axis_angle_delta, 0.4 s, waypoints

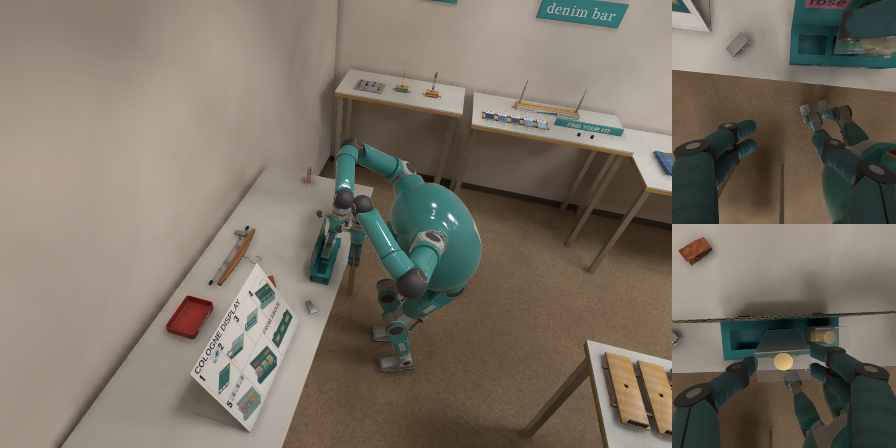R 433 100 158, 14 -16 -98, -29 -95 11, 53, tips 0 -36 145, 12 34 147, -12 34 147. L 355 249 214, 0 0 -100, -31 -95 0, 61, tips 0 40 146, 12 -38 147, -12 -38 147. Base. Camera 581 1285 1307, -10 -74 -67, -99 9 6

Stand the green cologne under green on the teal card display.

right position: 0.3 -0.2 -0.9; rotation: 0.00 0.00 -1.00 1.0; gripper: 3.9; thumb: 0.0 1.0 -0.2; index: 0.0 -0.9 -0.1; middle: 0.0 -0.8 -0.1
left position: 0.0 0.0 0.0; gripper: 6.2; thumb: 0.0 0.0 0.0; index: 0.0 0.0 0.0; middle: 0.0 0.0 0.0
base: 0.0 0.0 0.0
